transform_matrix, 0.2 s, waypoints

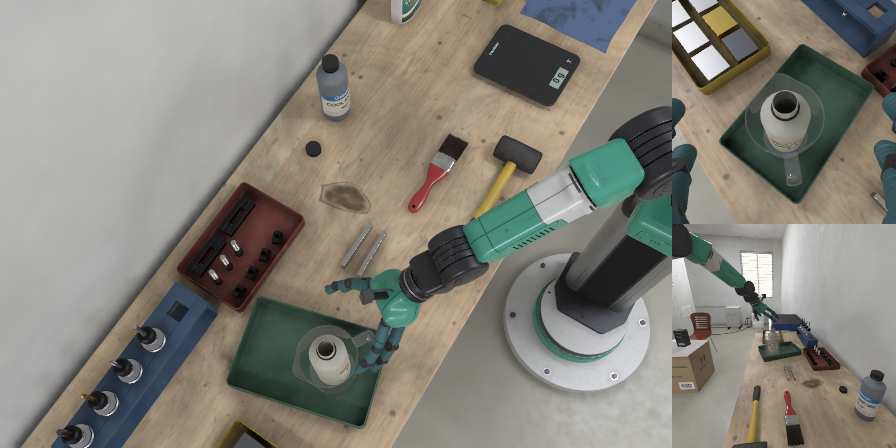R 638 -432 292, 56 -42 -72, -60 -80 0, 126, tips 18 -74 146, 18 74 146, -18 74 146, -18 -74 147. Camera 841 -238 1409, -29 -27 -92, -55 83 -7
matrix: 0.575 -0.599 0.556 0.638 -0.428 -0.800 -0.419 -0.432 0.697 0.003 -0.717 0.292; gripper: 0.126; thumb: 0.018 -0.074 0.146; index: 0.018 0.074 0.146; middle: -0.018 0.074 0.146; ring: -0.018 -0.074 0.147

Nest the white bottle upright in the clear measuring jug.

matrix: 0.575 -0.604 0.552 0.634 -0.438 -0.797 -0.415 -0.430 0.691 -0.003 -0.723 0.296; index: 0.018 0.073 0.147; middle: -0.018 0.073 0.146; ring: -0.018 -0.073 0.147
